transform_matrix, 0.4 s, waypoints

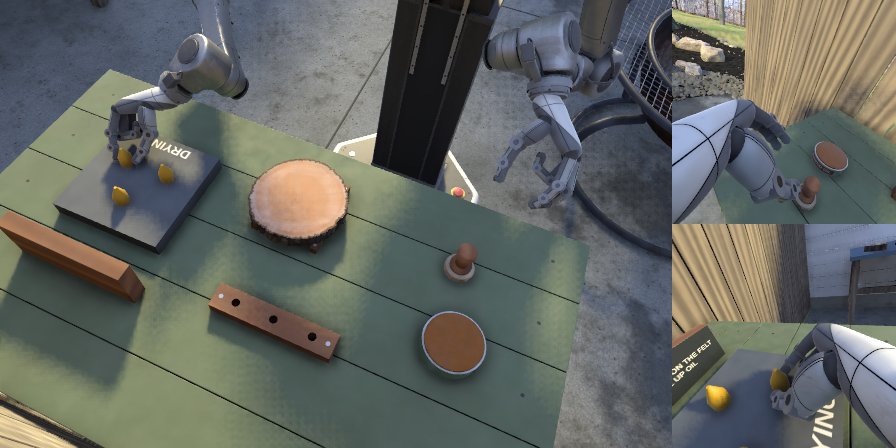R 588 -424 45, 71 8 -70, 10 -100 -2, 11, tips 16 33 133, 18 73 135, 7 49 68, -12 47 60. L 446 262 175, 66 -28 -70, -38 -92 0, 52, tips 13 -17 134, 26 -85 136, 7 -85 135, -11 -43 71. Base. Camera 999 162 791, -50 -18 -85, -41 91 4
right matrix: 0.701 0.099 0.707 0.588 0.058 -0.995 0.081 -0.424 0.711 -0.016 -0.703 0.045; gripper: 0.011; thumb: 0.016 0.033 0.133; index: 0.018 0.073 0.135; middle: 0.007 0.049 0.068; ring: -0.012 0.047 0.060
left matrix: 0.645 -0.383 0.661 0.446 -0.266 -0.924 -0.275 0.262 0.717 0.002 -0.698 0.175; gripper: 0.052; thumb: 0.013 -0.017 0.134; index: 0.026 -0.085 0.136; middle: 0.007 -0.085 0.135; ring: -0.011 -0.043 0.071
base: 0.000 0.000 0.000

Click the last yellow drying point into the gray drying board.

right matrix: 0.701 0.099 0.706 0.584 0.058 -0.995 0.081 -0.425 0.711 -0.016 -0.703 0.058; gripper: 0.025; thumb: 0.014 0.022 0.133; index: 0.017 0.081 0.135; middle: 0.007 0.047 0.077; ring: -0.011 0.044 0.068
left matrix: 0.645 -0.383 0.662 0.446 -0.265 -0.924 -0.276 0.262 0.717 0.003 -0.697 0.174; thumb: 0.013 -0.016 0.134; index: 0.026 -0.085 0.135; middle: 0.006 -0.085 0.135
